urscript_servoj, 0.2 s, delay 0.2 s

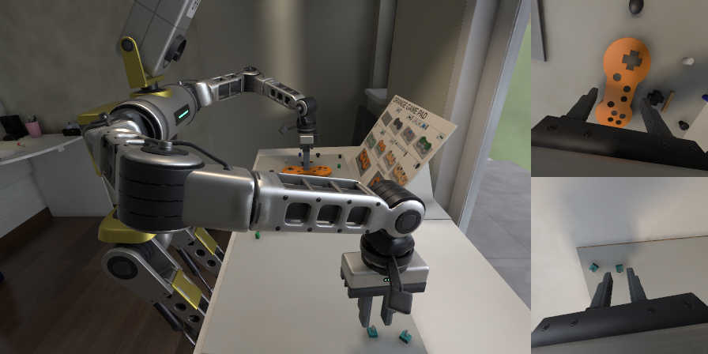R joints 98 55 -114 73 -80 75 -80, 509 -400 53, 0 0 -100, -100 -9 0, 26. L joints 99 52 -113 99 -87 74 42, 454 260 53, 0 0 -100, 8 100 0, 74. Torso joints 382. Base. Camera 370 -725 470, -7 90 -43, 100 4 -7
servoj([1.7098, 0.9585, -1.9871, 1.2679, -1.3983, 1.3109, -1.3944]) # right
rq_move(195) # right
servoj([1.7316, 0.9061, -1.9655, 1.7360, -1.5169, 1.2921, 0.7278]) # left
rq_move(84) # left
set_torso([0.382])
set_base([0.000, 0.000, 0.0000])

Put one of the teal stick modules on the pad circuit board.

servoj([1.7047, 0.9565, -1.9872, 1.2651, -1.3983, 1.3061, -1.3793]) # right
set_base([0.000, 0.000, -0.0004])
